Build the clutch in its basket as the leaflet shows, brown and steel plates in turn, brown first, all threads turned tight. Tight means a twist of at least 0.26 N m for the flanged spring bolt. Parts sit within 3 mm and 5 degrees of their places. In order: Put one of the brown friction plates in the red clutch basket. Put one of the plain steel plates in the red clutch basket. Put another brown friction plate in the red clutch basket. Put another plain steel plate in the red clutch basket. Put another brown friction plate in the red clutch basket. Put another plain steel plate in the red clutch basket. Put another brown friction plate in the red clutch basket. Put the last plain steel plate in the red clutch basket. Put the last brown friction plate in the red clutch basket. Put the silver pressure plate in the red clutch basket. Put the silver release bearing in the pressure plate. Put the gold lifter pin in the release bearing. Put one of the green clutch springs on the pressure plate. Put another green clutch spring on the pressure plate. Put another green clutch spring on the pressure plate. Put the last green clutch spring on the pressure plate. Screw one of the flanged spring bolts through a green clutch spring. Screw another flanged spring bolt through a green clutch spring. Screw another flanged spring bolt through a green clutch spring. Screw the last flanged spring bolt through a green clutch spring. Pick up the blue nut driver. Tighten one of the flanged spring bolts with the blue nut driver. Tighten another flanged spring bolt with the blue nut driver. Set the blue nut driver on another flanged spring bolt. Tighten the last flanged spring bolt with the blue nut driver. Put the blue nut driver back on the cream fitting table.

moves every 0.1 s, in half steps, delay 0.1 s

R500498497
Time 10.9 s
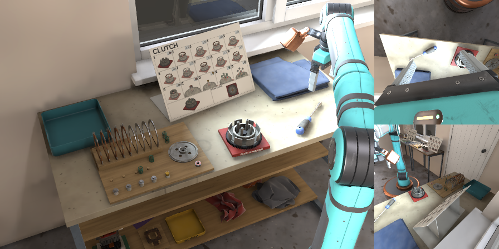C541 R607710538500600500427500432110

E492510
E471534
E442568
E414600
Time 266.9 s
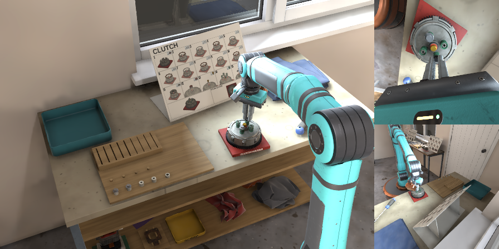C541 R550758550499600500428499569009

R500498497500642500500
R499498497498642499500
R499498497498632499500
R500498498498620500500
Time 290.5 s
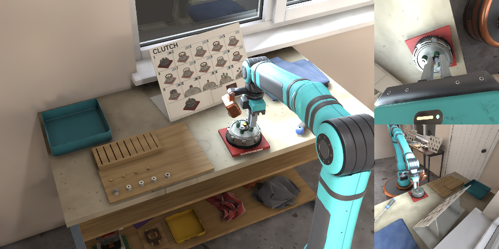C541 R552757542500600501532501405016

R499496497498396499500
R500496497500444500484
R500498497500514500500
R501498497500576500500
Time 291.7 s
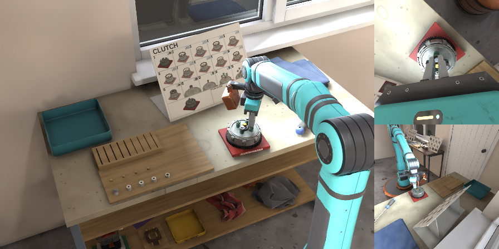C541 R552757542500600500452500412009

R500498497502642499500
R500498497501642499500
R499498497500642500500
R499498497500642500500
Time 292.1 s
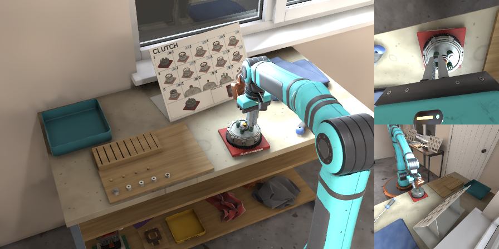C541 R552757542500600500406500467009

R500498498500642500500
R500498498500642500500
R499498498500642500500
R499498498500642500500
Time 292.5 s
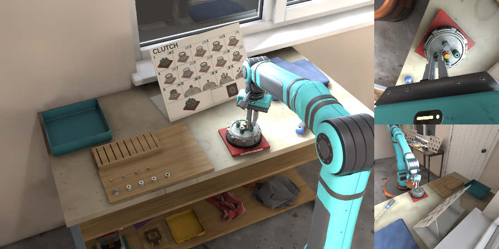C541 R552757542500600500417500556009

R500498497500642500500
R500498497500642500500
R499498497500642500500
R499498498500642500500
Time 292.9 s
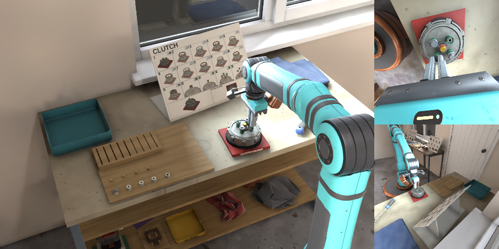C541 R552757542500600500475500597009

R500498498500642500500
R500498498500642500500
R499498498498642501500
R499498498498614501500
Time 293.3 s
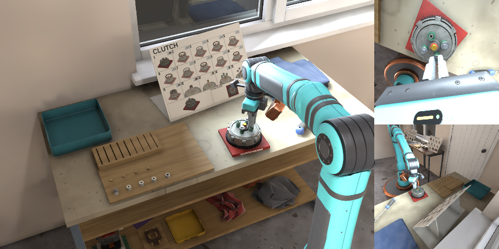C541 R552757542500600501555499583009

R500498497499568501510
R499498497500500500507
R499498497500434500500
R499498497500386500500
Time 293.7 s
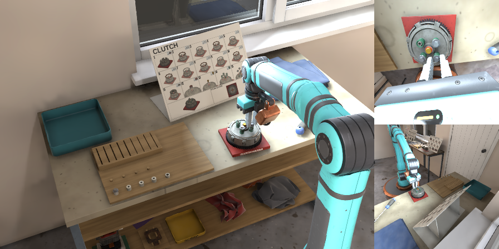C541 R552757542500600500587500549016

R500496497500364500500
R500496497500358500500
R501496497501358502500
R499498498500358500500
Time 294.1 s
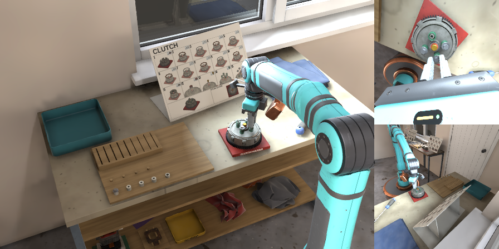C541 R552757542500600500535500594016

R500498498502358500500
R500498498502358500500
R501498496502358501500
R501496498500358500500
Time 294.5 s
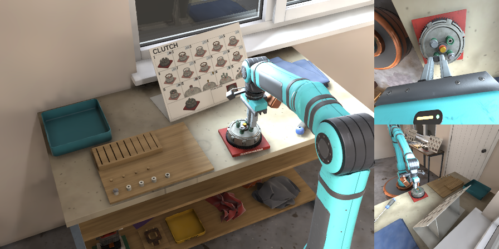C541 R552757542500600500445500584016

R500496497500358500500
R499496498500358500500
R501498497500358500500
R501498498500358500500
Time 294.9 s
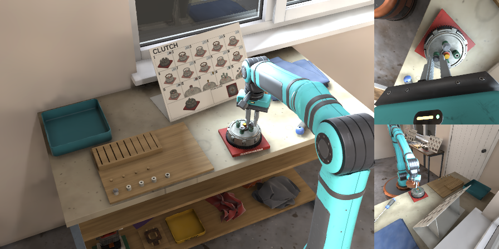C541 R552757542500600500403500526016

R500498498500358500500
R498498498502358500500
R499498497502358501500
R500496496500358500500
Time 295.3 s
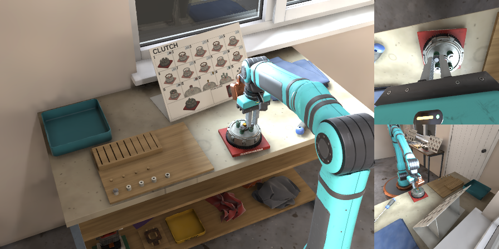C541 R552757542500600500416500446016

R500496497500358500500
R501496497500358500500
R499498498500358500500
R500498498500358500500
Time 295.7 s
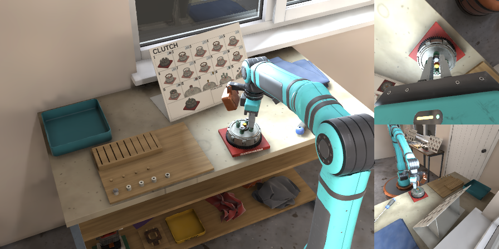C541 R552757542500600501483501401016

R500498498498358500500
R500498498498358500500
R501498498500380500500
R500498497500422500500
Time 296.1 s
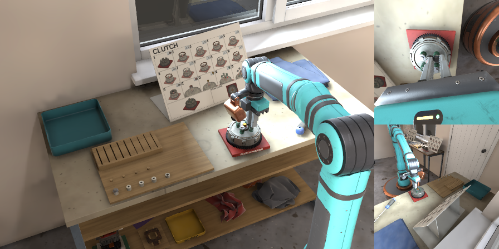C541 R552757542500600500561500421016

R500496497
hold
hold
hold
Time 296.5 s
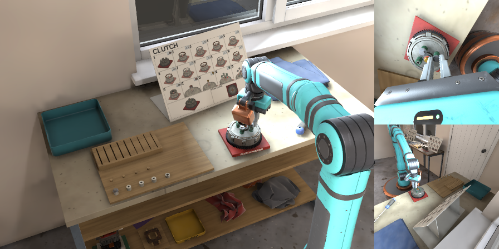C541 R552757542500600500584500446016

R501498497500546500484
R501498497500592500500
R500498497500630500500
R500498497500640500500
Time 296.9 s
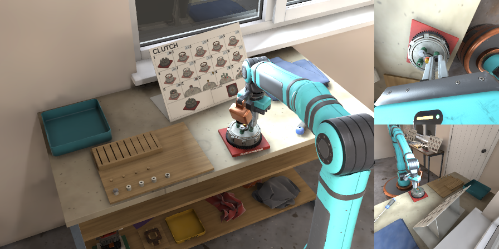C541 R552757542500600500564500423009

R499498497500642500500
R499498497500642500500
R500498498500642500500
R500498498502642500500
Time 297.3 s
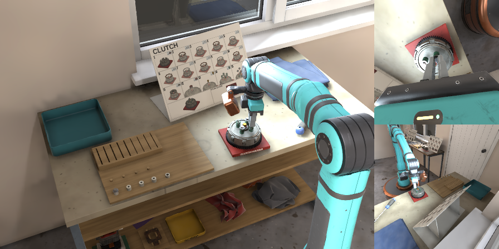C541 R552757542500600500497500400009

R500498498502642500500
R499498498502642499500
R500498497500642500500
R500498497500642500500
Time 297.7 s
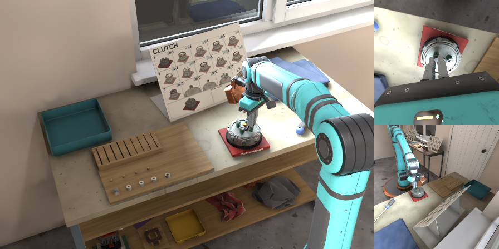C541 R552757542500600500424500435009

R499498497500642500500
R499498497500642500500
R500498498500642500500
R500498498500642500500
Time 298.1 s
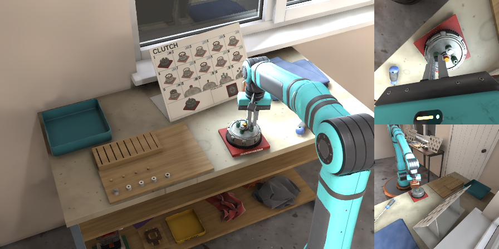C541 R552757542500600500402500522009

R499498498500642500500
R499498498500642500500
R500498497500642500500
R500498497500642500500
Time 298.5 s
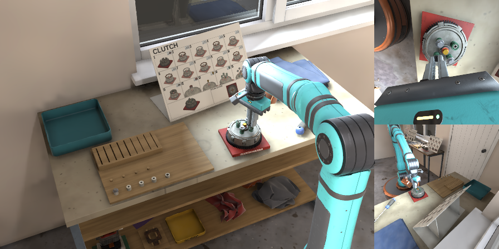C541 R552757542500600500442500581009

R499498497500642500500
R498498498500642500500
R500498498498642500500
R500498498498642500500
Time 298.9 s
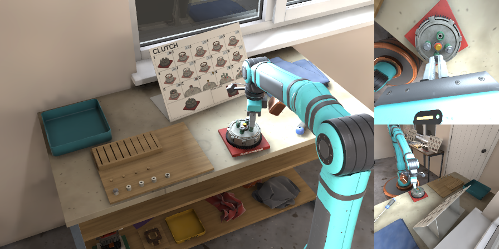C541 R552757542500600501521499598009

R499498498498640501500
R499498498500606500500
R500498497500558500510
R499498497500484500507
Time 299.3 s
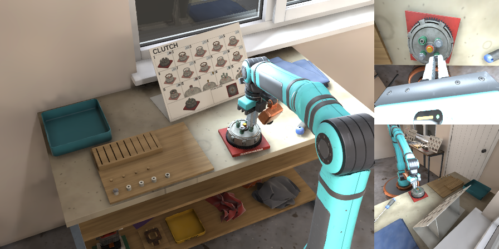C541 R552757542500600500584500554009

R499498497500422500500
R499498497500380500500
R500498497502364501500
R500498497501358501500
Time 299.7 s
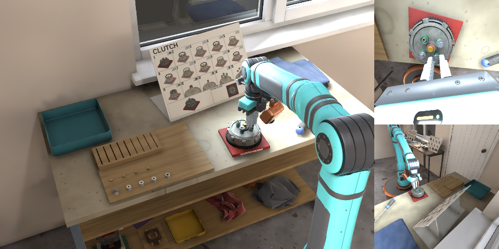C541 R552757542500600500558500581016

R501498497500358500500
R499496498500358500500
R500496498502358500500
R500496498502358500500
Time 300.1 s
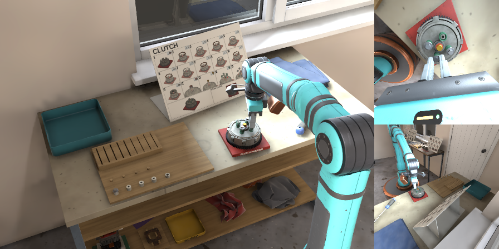C541 R552757542500600500490500599016

R501498496502358501500
R499498497500358500500
R500498497500358500500
R500496497502358499500
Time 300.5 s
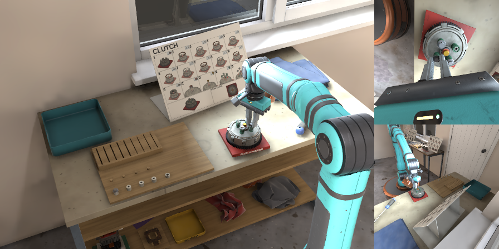C541 R552757542500600500420500560016

R501496497502358499500
R500498498500358500500
R500498498500358500500
R500498498500358500500
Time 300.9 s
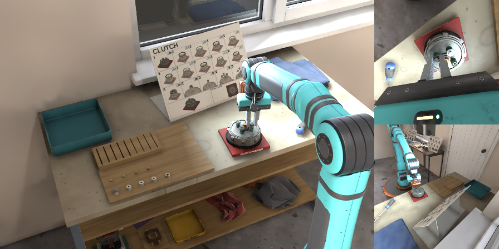C541 R552757542500600500402500481016

R501496498500358500500
R500496497500358500500
R499498499500358500500
R501498497500358500500
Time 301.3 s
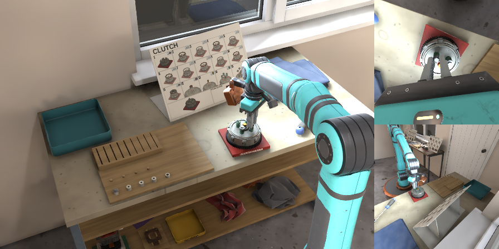C541 R552757542500600500448500415016

R501498497500358500500
R500498498500358500500
R500498498500358500500
R499498498500358500500
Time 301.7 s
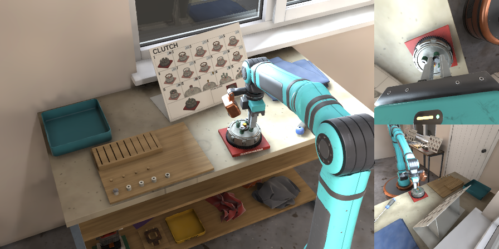C541 R552757542500600501528501404016

R499496497500386500500
R500496497500432500484
R500496497499502498500
R501498497500566500500
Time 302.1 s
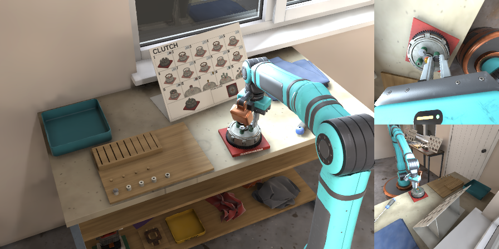C541 R552757542500600501583501444012

R499498498500612500500
R500498497500634500500
R501498498500642500500
R501498498500644500500
